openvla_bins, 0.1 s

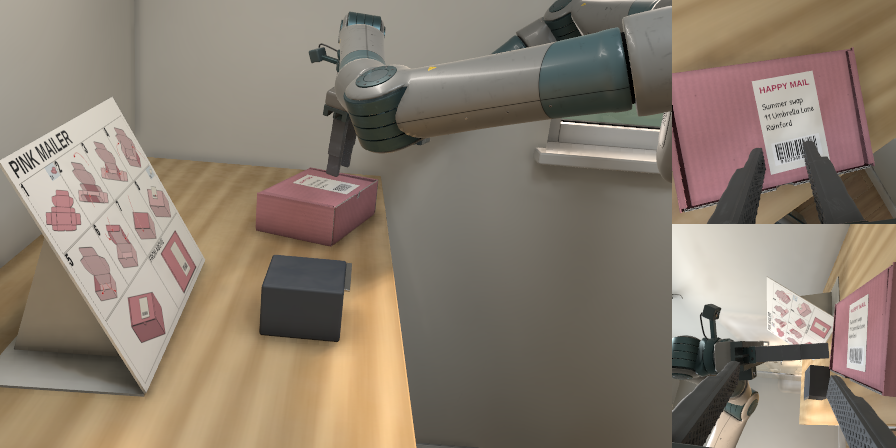R 102 -212 1567, -57 23 -79, -4 95 30, 90. L 5 -115 1463, -15 84 52, 42 -43 80, 40. Base. Camera 475, 8 -95 -31

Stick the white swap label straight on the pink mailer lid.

129 122 126 128 128 128 179 121 116 113 121 127 128 146 128 128 128
